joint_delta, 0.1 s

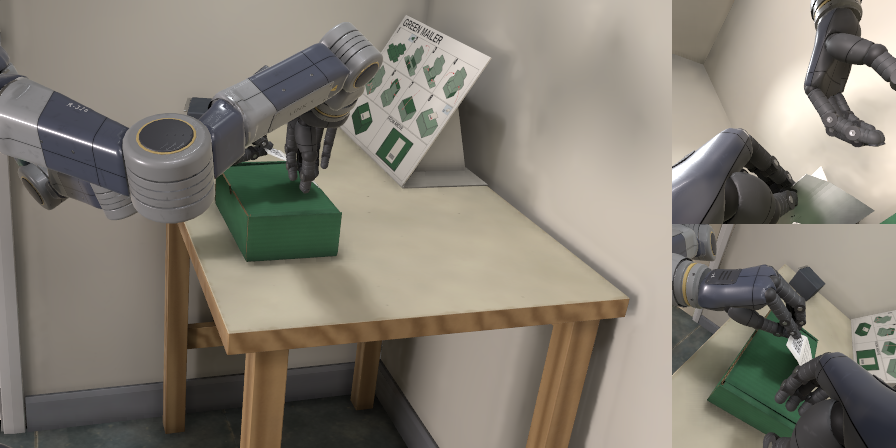R joints 37 87 -70 65 111 -87 -57, 552 -153 950, 0 0 -100, 6 100 0, 31, tips 15 24 125, 21 70 126, 4 70 126, -12 70 121, -27 72 109. L joints -6 29 -64 90 -83 -81 75, 527 -29 955, 93 26 -28, -29 2 -96, 0, tips 15 -43 124, 20 -52 126, 4 -54 125, -12 -47 121, -27 -49 109. Torso joints 471. Base. Camera 148 -1256 1389, 36 84 -40, 93 -35 9

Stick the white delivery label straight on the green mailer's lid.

R432504493449486522506499t500501500i500499500m500500500l500500500 L523483487512491523509500t505483493i499514495m500505498r500499500l500500500 B500500500
